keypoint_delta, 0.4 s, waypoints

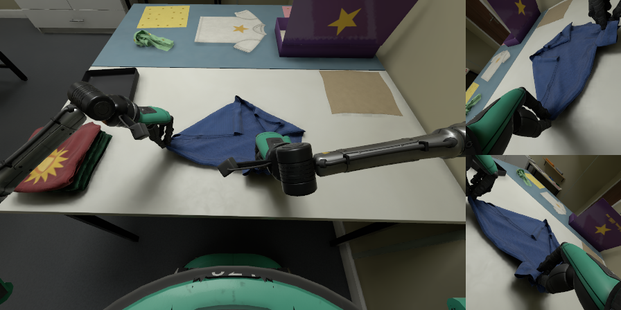R 72 440 258, 0 100 8, -5 -8 100, 0, tips 14 39 124, 21 51 126, 4 50 125, -12 47 122, -28 49 109. L -193 456 334, -6 100 -8, -61 -10 -78, 0, tips 16 -38 125, 22 -50 125, 8 -48 126, -13 -47 122, -27 -49 110. Base. Head 0 51. Camera 1296, 0 84 54, 100 0 0

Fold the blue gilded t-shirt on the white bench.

R519486503499500504495500504t506532485i497480491m501492496r500501500l500500500 L500500499500499501500499501t503466484i496520491m498509494r500500500l500500500 B500500500 E500500
